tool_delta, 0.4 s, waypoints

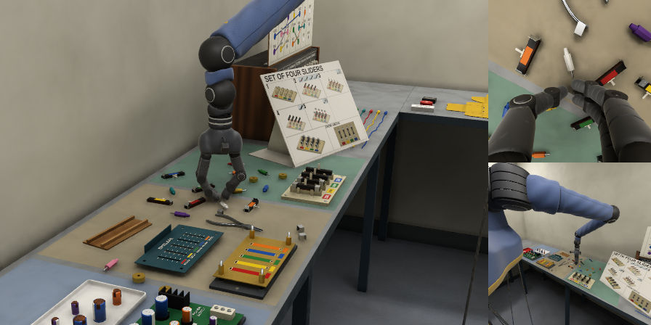R -50 593 1512, 1 100 0, -99 1 -12, 6, tips 0 -14 175, 15 12 176, -15 15 178. Base. Camera 1465, 1 32 95, 100 -2 0

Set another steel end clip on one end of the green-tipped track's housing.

R499497477500500496494t500505498i500500500m500493498 B500500500
